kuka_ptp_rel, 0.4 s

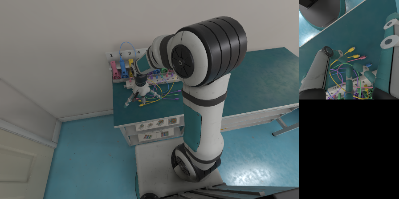R joints -19 16 122 1 43 12, 469 146 95, -2 0 -100, 99 12 -2, 21, tips 0 -19 133, 113 -37 129, 11 15 132, -11 15 133, -113 -36 129. Torso joints 622. Base. Head -10 56. Camera 13 176 756, 55 -10 -83, -17 -99 0

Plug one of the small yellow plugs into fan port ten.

PTP_REL {A1 0.07, A2 2.04, A3 0.97, A4 0.05, A5 -3.02, A6 -0.14}
GRIP(21.1)
